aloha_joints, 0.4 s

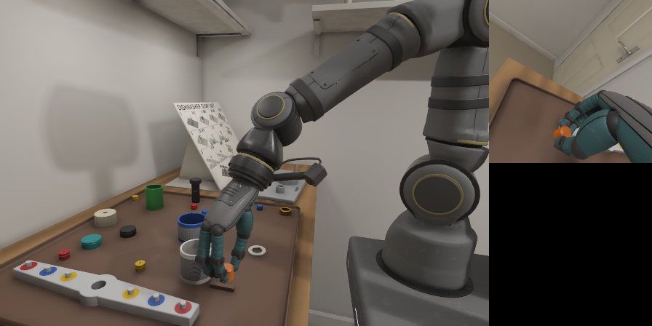R joints 20 -6 43 130 52 34 -77, 362 216 67, 0 0 -100, 48 88 0, 11, tips 13 27 105, 20 51 106, 6 51 105. Torso joints 475. Base. Camera 260 514 283, 26 -94 -23, -96 -27 3
[0.353, -0.099, 0.744, 2.272, 0.900, 0.588, -1.348, 0.14, 0.013, 0.027, 0.105, 0.020, 0.051, 0.106, 0.006, 0.051, 0.105, 0.475, 0.000, 0.000, 0.000]

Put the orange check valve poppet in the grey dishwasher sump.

[0.566, -0.286, 0.617, 2.334, 0.927, 0.737, -1.326, 0.00, 0.014, 0.036, 0.102, 0.019, 0.047, 0.104, 0.006, 0.046, 0.103, 0.474, 0.000, 0.000, 0.000]
